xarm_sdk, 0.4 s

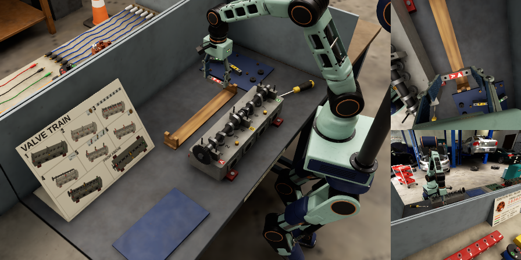R 508 -91 153, 0 0 -100, 94 -33 0, 83. Base. Camera 159 1109 1140, 24 -65 -72, -94 -34 0
arm.set_servo_cartesian([507.6, -90.8, 153.0, -179.9, 0.1, 70.6])
arm.set_gripper_position(513)
base.move(0.0, 0.0, 0.0)

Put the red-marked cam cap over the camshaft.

arm.set_servo_cartesian([493.8, 2.9, 175.2, -179.4, -0.1, 71.3])
arm.set_gripper_position(454)
base.move(0.0, 0.2, 0.0)
